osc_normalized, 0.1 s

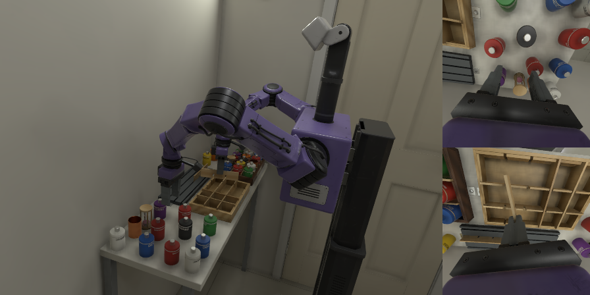R 429 -109 104, 1 0 -100, -29 96 -1, 3. L 488 219 123, 0 0 -100, 0 100 0, 57. Base. Camera 38 1038 677, 31 -88 -36, -93 -36 9

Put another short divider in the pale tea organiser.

[-0.032, 0.031, -0.023, 0.007, 0.006, -0.098, 1.00, 0.000, 0.000, 0.000, 0.000, 0.000, 0.000, -0.21, 0.000, 0.000, 0.000]
